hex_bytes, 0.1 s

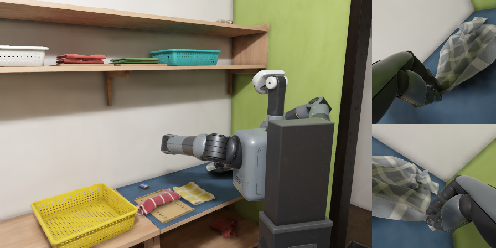R 384 562 1628, -5 99 14, -37 -15 92, 0, tips 16 37 124, 24 51 125, 6 50 125, -13 48 121. L 198 564 1498, -7 99 14, 38 16 -91, 0, tips 15 -37 125, 24 -50 125, 6 -49 125, -13 -47 121. Base. Camera 663, 0 20 98, 100 2 0

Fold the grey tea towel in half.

80F7C77537E97FE811FFE8008008008008008008008008008008008007E283D755812803801FFA800800800800800800800800800800800800800800800
